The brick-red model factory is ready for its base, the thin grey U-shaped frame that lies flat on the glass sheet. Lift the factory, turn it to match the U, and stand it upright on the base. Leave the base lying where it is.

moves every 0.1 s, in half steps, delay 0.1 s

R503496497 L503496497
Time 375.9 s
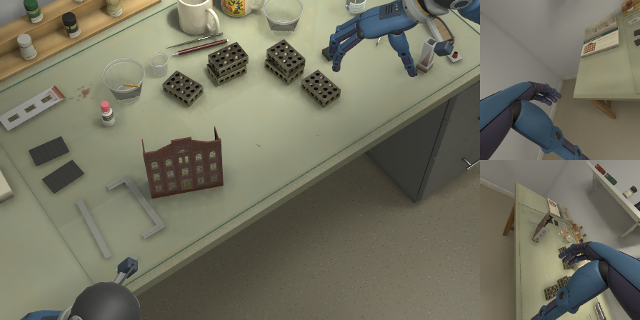C557 R552784486500600500401500516116t515473639i523611642m506611642r489611637e662811514 L426789352500600500599500484116t515527639i523389642m506389642r490388637e501797253

R491498495499504502500
R476502491496510505500
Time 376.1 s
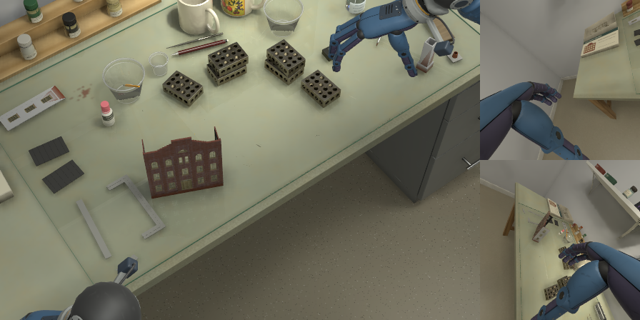C557 R552785486500600500401500517116t515473639i523611642m506611642r489611637e662812514 L426789352500600500599500484116t515527639i523389642m506389642r490388637e501797253

R457506485495518509500
R439508480493526512500
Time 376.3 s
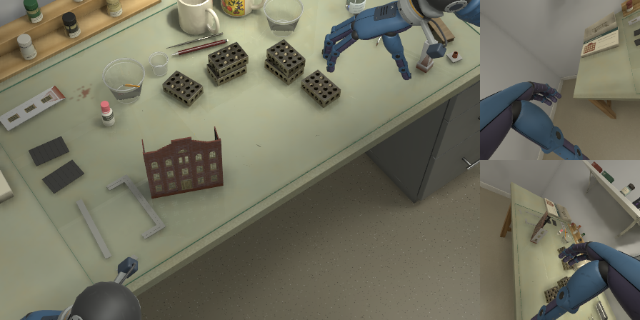C557 R549785485498600498402499521116t515473639i523611642m506611642r489611637e662810515 L426789352500600500599500484116t515527639i523389642m506389642r490388637e501797253

R424508476493530515500
R414508473493532518500
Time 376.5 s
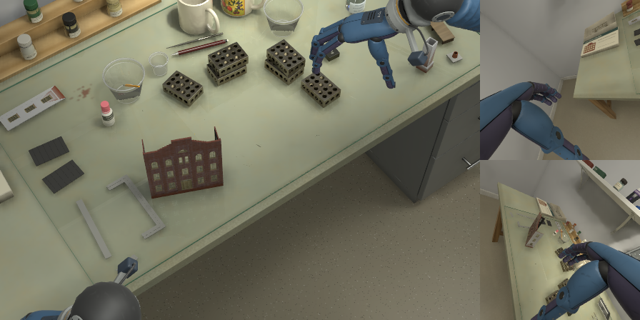C557 R541787483494600495405495531116t515473639i523611642m506611642r489612637e663804515 L426789352500600500599500484116t515527639i523389642m506389642r490388637e501797253

R411508470492532519500
R409504471493530518500e497330487
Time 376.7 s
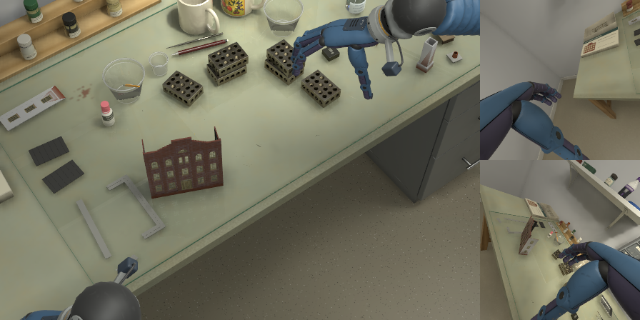C557 R531788480487599494410491543116t515473639i523611642m506611642r489612637e664791516 L426789352500600500599500484116t515527639i523389642m506389642r490388637e501797253

R409504471495530519500
R406506469495530519500
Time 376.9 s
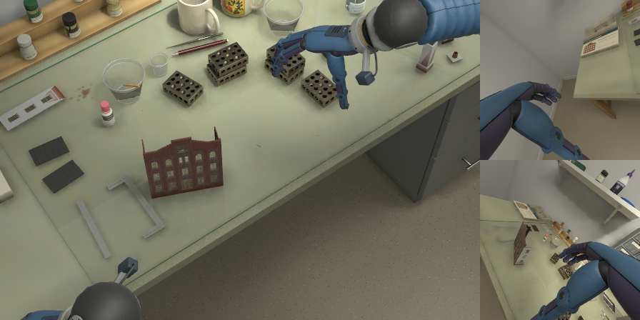C557 R521789477481598494416487552116t515473639i523611642m506611642r489612637e664773514 L427789352500600500599500484116t515527639i523389642m506389642r490388637e501797253

R403504469497530519500
R402504468497530519500
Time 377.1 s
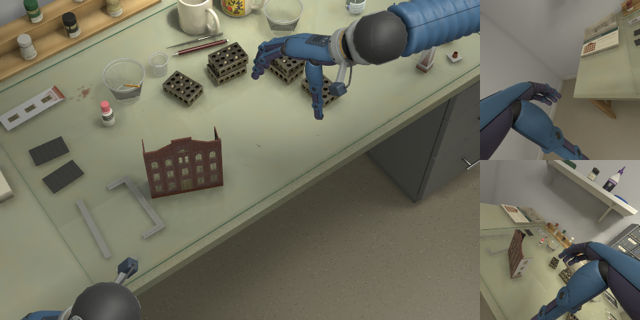C557 R510790474474596495423483562116t515473639i523611642m506611642r489612637e659755511 L426789352500600500599500484116t515527639i523389642m506389642r490388637e501797253

R403504466497530519500 L501496498
R405506468499530520500
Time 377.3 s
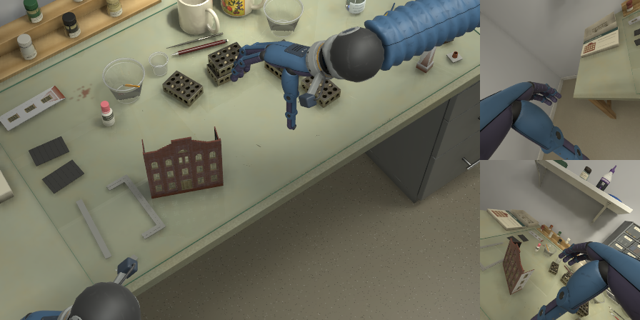C557 R499791471468595497432479570116t515473639i523611642m506611642r489612637e650741506 L426789352500600500599500484116t515527639i523389642m506389642r490388637e501797253

R404506465502530520500
R404510465502532520500
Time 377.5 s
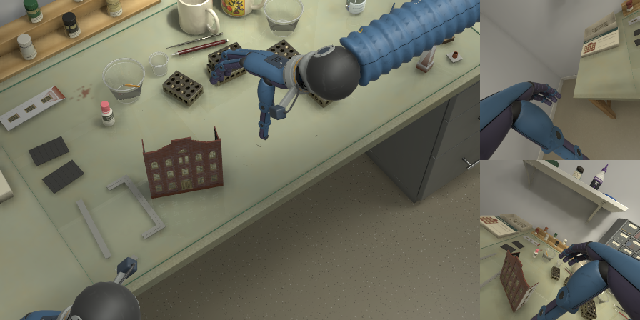C557 R488792469461592501442475577116t515473639i523611642m506611642r489612637e639732501 L426789352500600500599500484116t515527639i523389642m506389642r490388637e501797253

R407516465503534521500
R412528466505536522500
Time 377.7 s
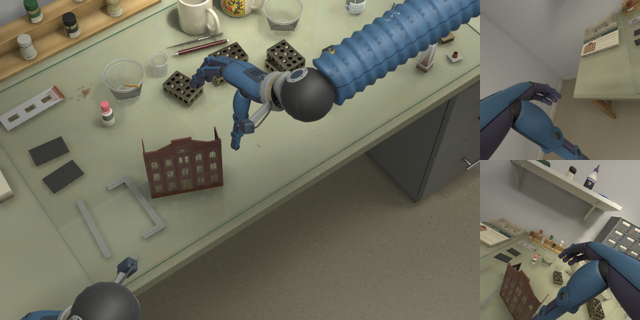C557 R480793466457590505450472582116t515473639i523611642m506611642r489612637e625725495 L426789352500600500599500484116t515527639i523389642m506389642r490388637e501797253

R423540470506534521500e365506450
R447550477506530518500e387540474
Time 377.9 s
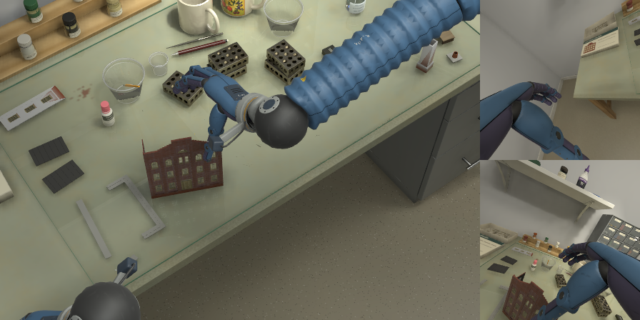C557 R468797462450586515467466588116t515473639i523611642m506611642r489612637e611721488 L426789352500600500599500484116t515527639i523389642m506389642r490388637e501797253

R472550487504522511500e420552493
R489538494502512507500e451556509
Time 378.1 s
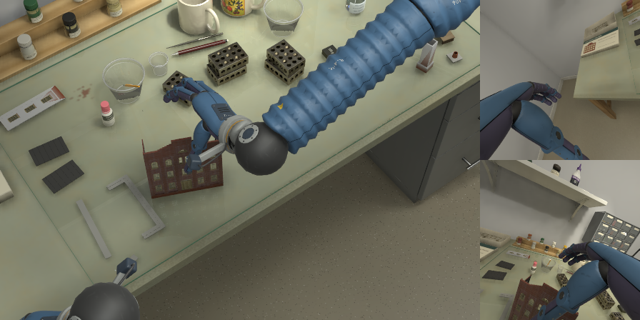C557 R463801461448583521476463590116t515473639i523611642m506611642r489612637e599724485 L426789352500600500599500484116t515527639i523389642m506389642r490388637e501797253

R500520497e474542512
Re485524506
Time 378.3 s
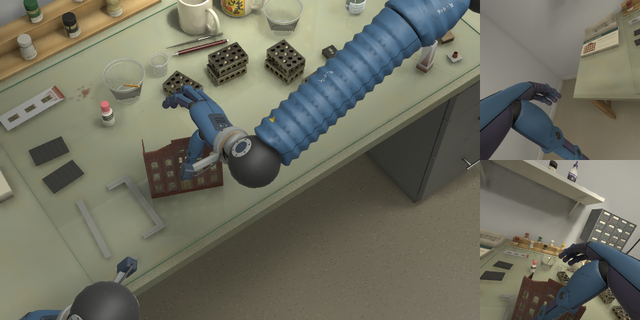C557 R462807461447581524482462591116t515473639i523611642m506611642r489612637e594730486 L426789352500600500599500484116t515527639i523389642m506389642r490388637e501797253

hold
hold
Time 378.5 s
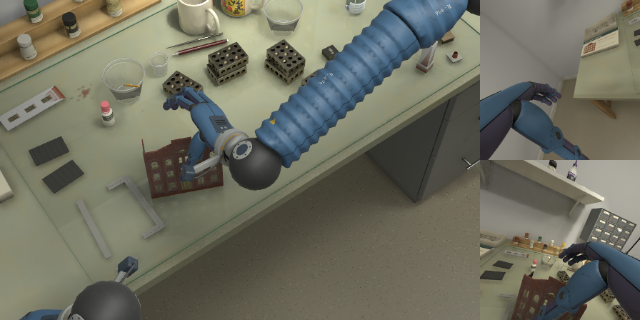C557 R462807461447581524482462591116t515473639i523611642m506611642r489612637e594732487 L426789352500600500599500484116t515527639i523389642m506389642r490388637e501797253

hold
hold
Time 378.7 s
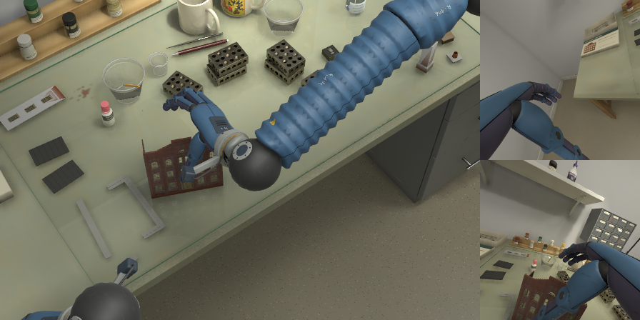C557 R462807461447581524482462591116t515473639i523611642m506611642r489612637e594732487 L426789352500600500599500484116t515527639i523389642m506389642r490388637e501797253

R503496500
R506494499
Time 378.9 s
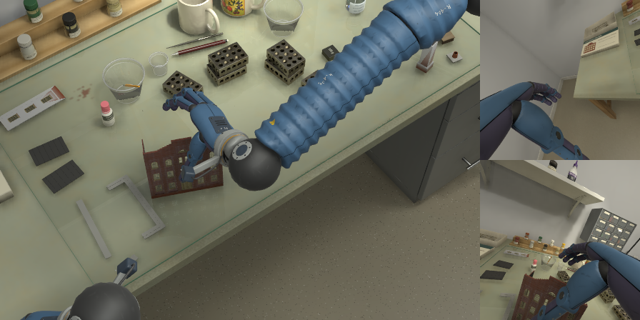C557 R462807461447581524482462591116t515473639i523611642m506611642r489612637e594732487 L426789352500600500599500484116t515527639i523389642m506389642r490388637e501797253

R506492499
hold
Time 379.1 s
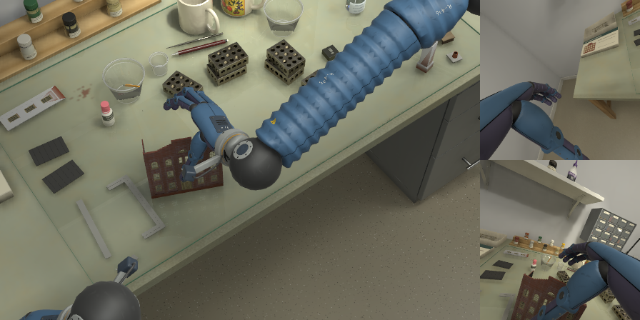C557 R462807461447581524482462591116t515473639i523611642m506611642r489612637e594732487 L426789352500600500599500484116t515527639i523389642m506389642r490388637e501797253

hold
hold
R504498498t500503501i500496500m500496500r500496500
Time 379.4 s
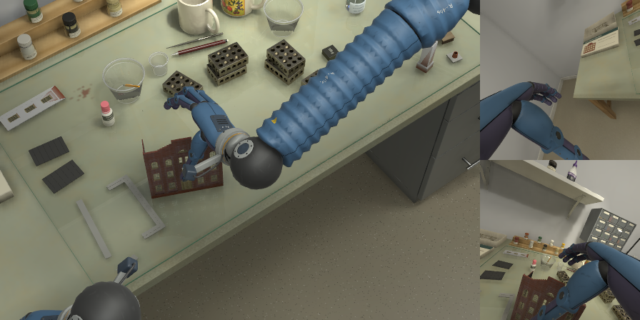C557 R462807461447581524482462591116t515473639i523611642m506611642r489612637e594732487 L426789352500600500599500484116t515527639i523389642m506389642r490388637e501797253

R506500499t500506502i500493500m500493500r500493500
R506500499t500509502i500490500m500490500r500490500
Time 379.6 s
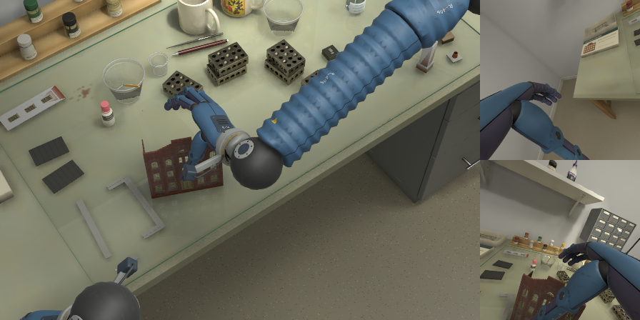C557 R462807461447581524482462591116t515475639i523608642m506609642r489609637e595732487 L426789352500600500599500484116t515527639i523389642m506389642r490388637e501797253

R504498498t500510501i500490500m500490500r500490500
R504498498t500509503i500490500m500489500r500490500
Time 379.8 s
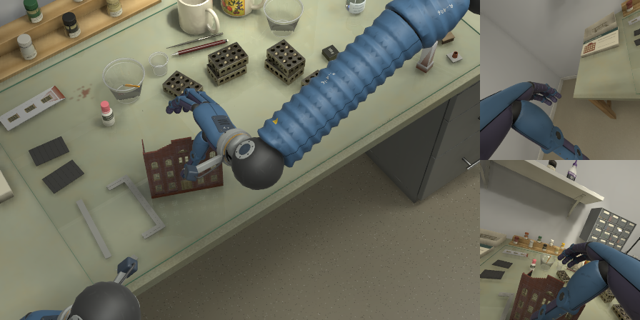C557 R463808461447581524482462591106t515481641i523601642m506602642r490602637e595732488 L426789352500600500599500484116t515527639i523389642m506389642r490388637e501797253

R503498497t500509501i500490500m500489500r500490500
R503498497t500511500i500490500m500489500r500489500
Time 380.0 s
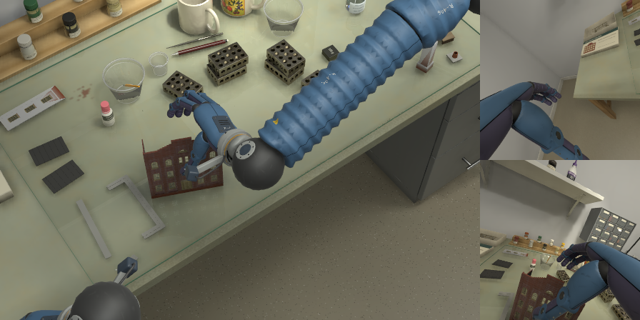C557 R463808461447581524482462591093t515487643i523595642m506595642r490596637e595732488 L426789352500600500599500484116t515527639i523389642m506389642r490388637e501797253

R501498498t500512500i500489500m500490500r500489500
R501498498t500504500i500489500m500490500r500489500
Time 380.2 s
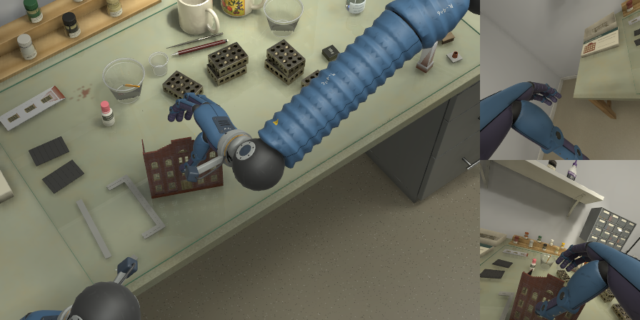C557 R463808461447581524482462591082t515493643i523590642m506589642r490590637e595732488 L426789352500600500599500484116t515527639i523389642m506389642r490388637e501797253

R501498498t500503500i500489500m500490500r500490500
R503498497t500504498i500490500m500489500r500490500
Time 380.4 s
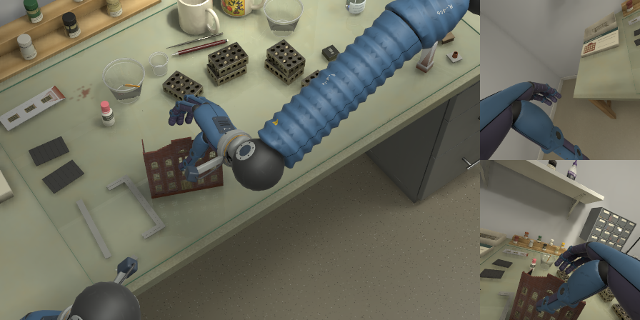C557 R463809461447581524482462591071t515495645i523581642m506581642r490581637e595733488 L426789352500600500599500484116t515527639i523389642m506389642r490388637e501797253

R503498497t500506499i500490500m500489500r500490500
R503498497t500506501i500495500m500495500r500495500
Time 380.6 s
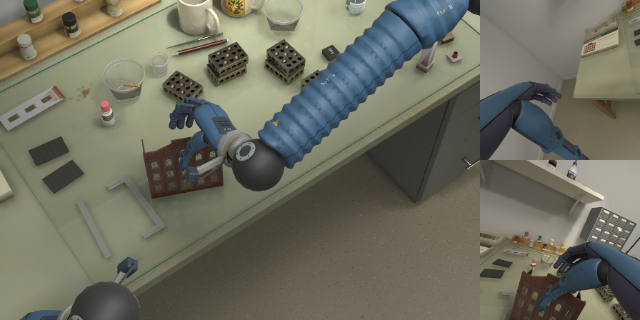C557 R463809461447581524482462591063t515498643i523575642m506576642r490577637e595733488 L426789352500600500599500484116t515527639i523389642m506389642r490388637e501797253

R501498498t500507501i500495500m500496500r500495500
R501498498t500509501
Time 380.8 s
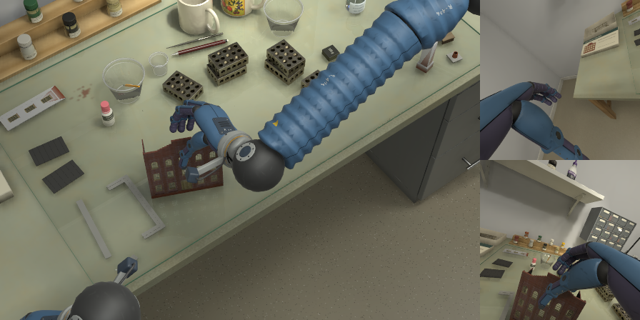C557 R463809461447581524482462591053t515502643i523570642m506570642r490571637e595733488 L426789352500600500599500484116t515527639i523389642m506389642r490388637e501797253

R501498498t500511501i500498500m500498500
R503498497t500501500i500498500m500498500
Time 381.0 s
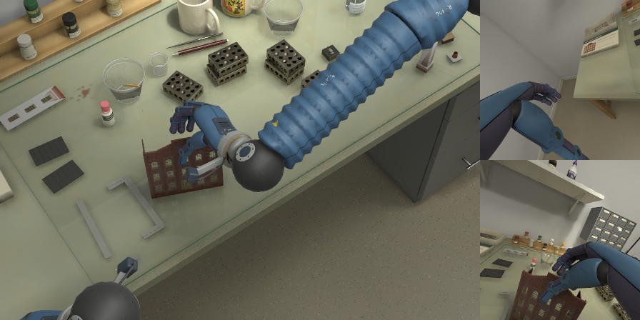C557 R463809461447581524482462591045t515508644i523568642m506568642r490568637e594733488 L426789352500600500599500484116t515527639i523389642m506389642r490388637e501797253

R503500497t500505501i500496499m500497499
Rt500501500i500501500m501500500
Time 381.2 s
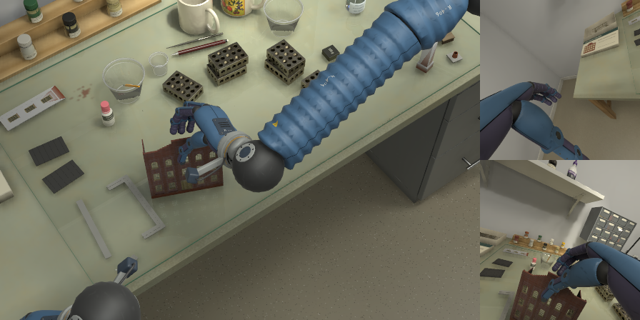C557 R463810461447581524482462591041t515511644i523567642m506567642r490568637e594733488 L426789352500600500599500484116t515527639i523389642m506389642r490388637e501797253

R501498498t500504500i500502500m500501500
R501498498t500500499i500501500m500501500
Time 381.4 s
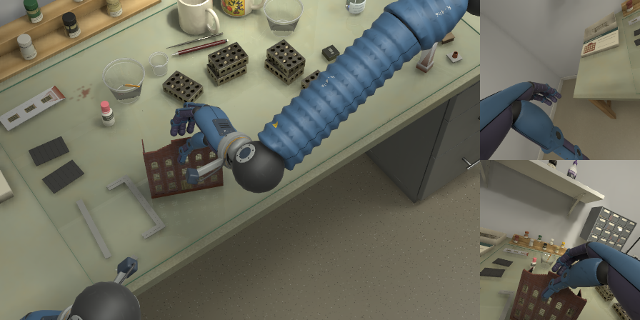C557 R463810461447581524482462591039t515513645i523566642m506567642r490568637e594733488 L426789352500600500599500484116t515527639i523389642m506389642r490388637e501797253

Rt500506500i500496499m500498499
R503498497t500501500i500501500m500501500
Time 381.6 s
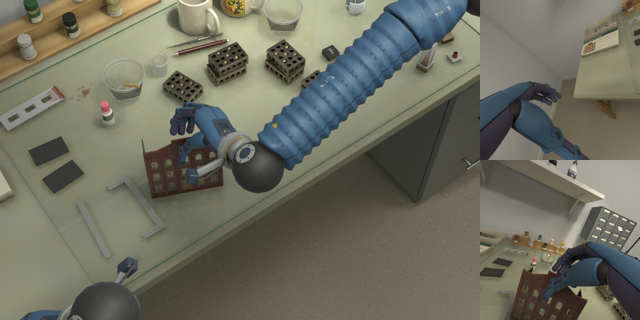C557 R463810461447581524482462591038t515514644i523567642m506567642r490568637e594733488 L426789352500600500599500484116t515527639i523389642m506389642r490388637e501797253

R503498497i500502501m500501501
hold
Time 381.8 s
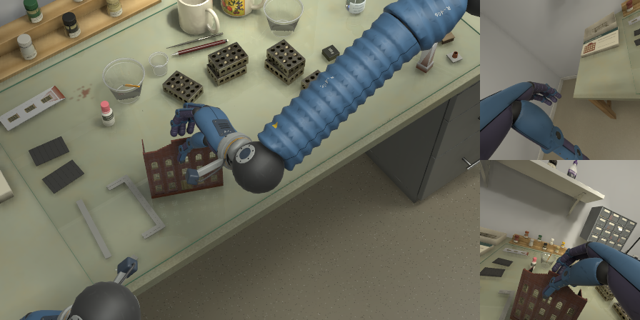C557 R463811461447581524482462591036t515516644i523566642m506567642r490568637e594733488 L426789352500600500599500484116t515527639i523389642m506389642r490388637e501797253

R501498498
hold
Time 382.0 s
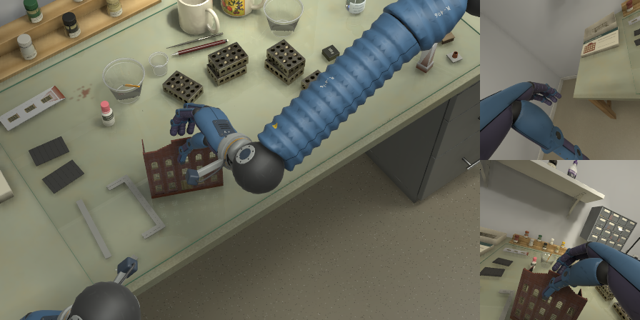C557 R463811461447581524482462591038t515515644i523568643m506568642r490568637e594733488 L426789352500600500599500484116t515527639i523389642m506389642r490388637e501797253

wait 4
R501496496
R499494494
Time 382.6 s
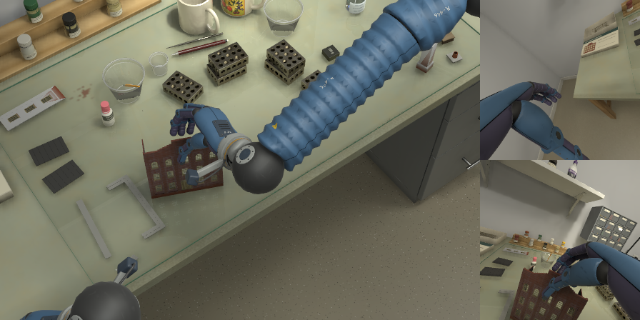C557 R463811461447581524482462591038t515515644i523568643m506568642r490568637e594733488 L426789352500600500599500484116t515527639i523389642m506389642r490388637e501797253

R501494496
hold
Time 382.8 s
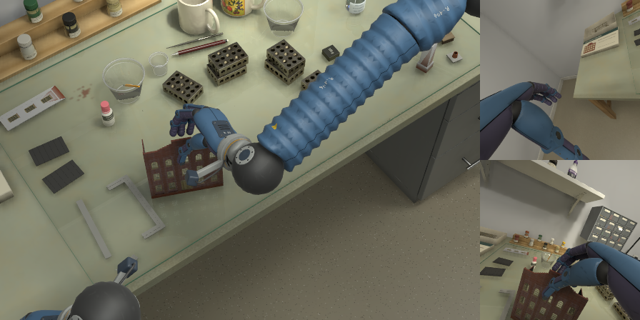C557 R463811461447581524482462591038t515515644i523568643m506568642r490568637e594733488 L426789352500600500599500484116t515527639i523389642m506389642r490388637e501797253

hold
R503502500t500502500i500497500m500498500r500498500
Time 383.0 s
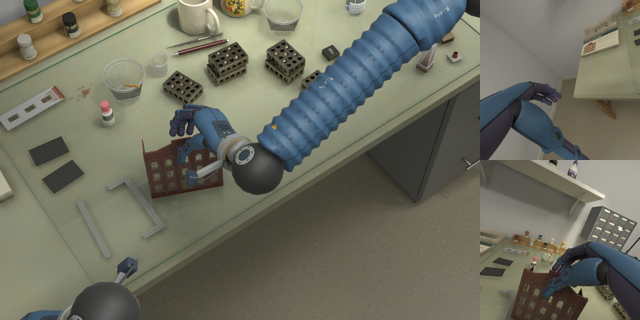C557 R463811461447581524482462591038t515515644i523568643m506568642r490568637e594733488 L426789352500600500599500484116t515527639i523389642m506389642r490388637e501797253

R504506501t500505500i500494500m500494500r500495500
Ri500494500r500495500
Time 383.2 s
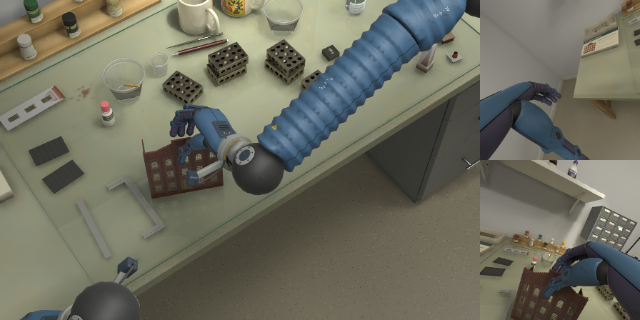C557 R463812461447581524482462591035t515516644i523566643m506566642r490567637e594734488 L426789352500600500599500484116t515527639i523389642m506389642r490388637e501797253

Rt500505500i500494500m500494500r500495500
Rt500505500i500494500m500494500r500495500
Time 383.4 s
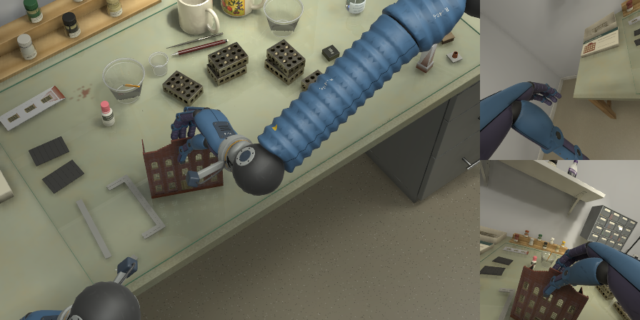C557 R463812461447581524482462591029t515519644i523562643m506563642r490564637e594734488 L426789352500600500599500484116t515527639i523389642m506389642r490388637e501797253

Rt499505500i500494500m500494500r500495500
R501496498t499505500i500494500m500494500r500495500
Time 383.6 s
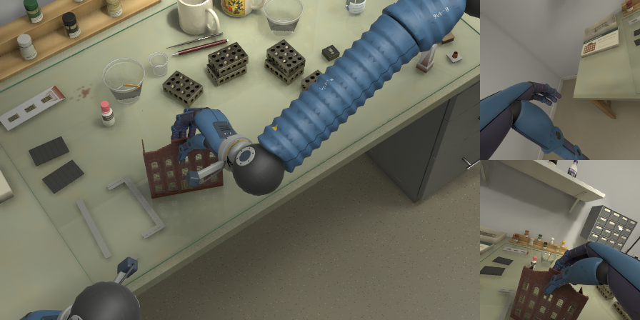C557 R463812461447581524482462591020t515523644i523558643m506558643r490560637e594734488 L426789352500600500599500484116t515527639i523389642m506389642r490388637e501797253

Rt500505500i500494500m500494500r500495500
Rt500504500i500494500m500494500r500495500
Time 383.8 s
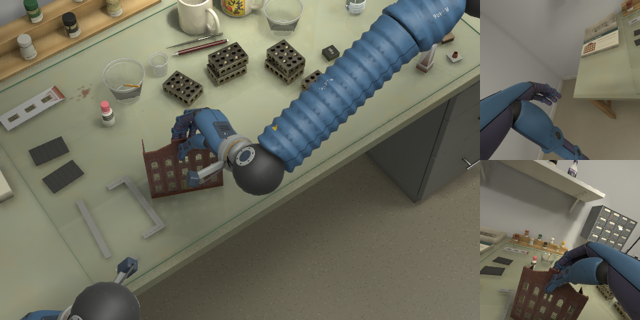C557 R463812461447581524482462591015t515525644i523555643m506555643r490558637e594734488 L426789352500600500599500484116t515527639i523389642m506389642r490388637e501797253

Rt500504499i500494499m500494499r500495500
Rt500504499i500494499m500494499r500495500
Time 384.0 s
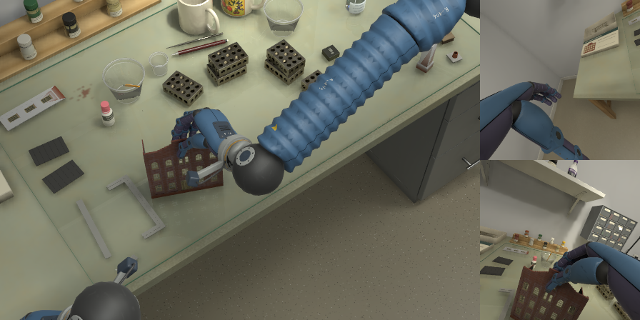C557 R463812461447581524482462591007t515528644i523550643m506550643r490553637e594734488 L426789352500600500599500484116t515527639i523389642m506389642r490388637e501797253

Rt501500500i500498499m500499500r500495500
Rt500505500i499496498m500499499r500493500
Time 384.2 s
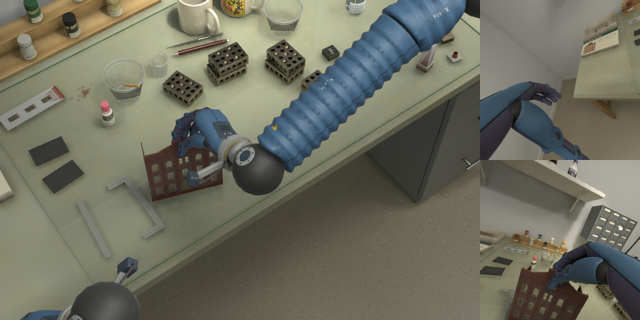C557 R463812461447581524482462591003t515530644i524548643m506548642r490550638e594734488 L426789352500600500599500484116t515527639i523389642m506389642r490388637e501797253

Rt501512500i498493497m500497498r500494500
Rt501517499i498492496r500498499
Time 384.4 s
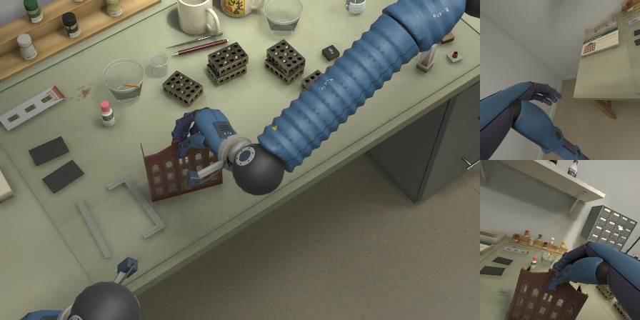C557 R463812461447581524482462591003t515530644i523548642m506548642r490547638e594734488 L426789352500600500599500484116t515527639i523389642m506389642r490388637e501797253

R503494497r500497498
R503484497t501516498i498491496m499495498
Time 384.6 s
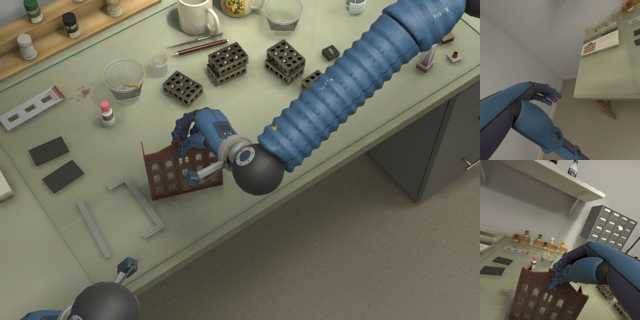C557 R463812461447581524482462591002t515531644i523548642m506547642r489546638e594734488 L426789352500600500599500484116t515527639i523389642m506389642r490388637e501797253

R501472498
R501462498
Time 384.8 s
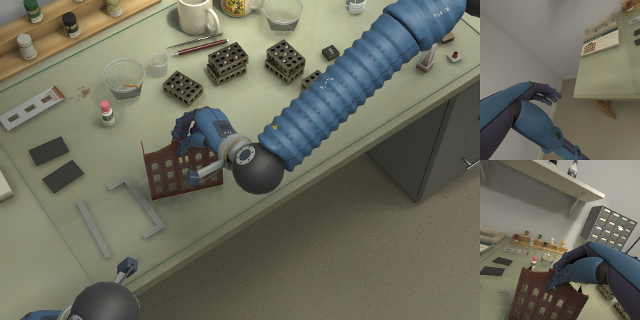C557 R463811461447581524482462591001t515531644i524548642m506547642r489546638e594734488 L426789352500600500599500484116t515527639i523389642m506389642r490388637e501797253

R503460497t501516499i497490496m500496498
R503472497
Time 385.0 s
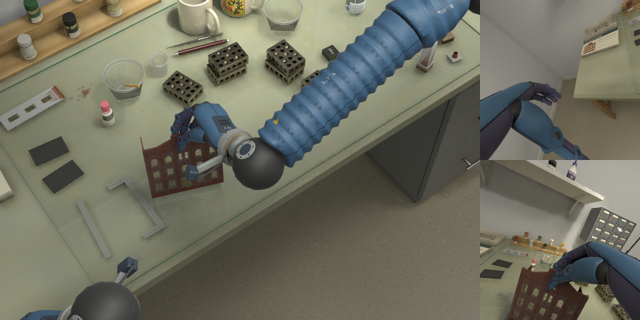C557 R463807461447581524482462591001t515532644i524548642m506547642r489546638e595732488 L426789352500600500599500484116t515527639i523389642m506389642r490388637e501797253

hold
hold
